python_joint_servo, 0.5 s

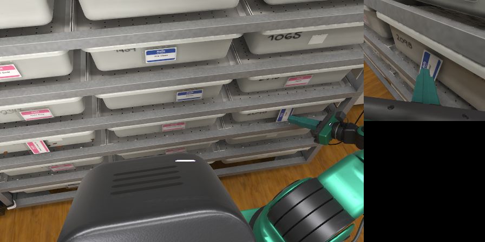R joints 69 76 7 100 -57 16 86, 742 -348 48, 70 55 -45, 62 -78 1, 0. Camera 104 233 1054, 57 -12 -81, -18 -98 3
arm.servo_j([1.207, 1.318, 0.121, 1.753, -0.994, 0.279, 1.494])
arm.gripper.move(0.000)

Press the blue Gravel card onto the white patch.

arm.servo_j([1.171, 1.283, 0.125, 1.831, -0.971, 0.150, 1.508])
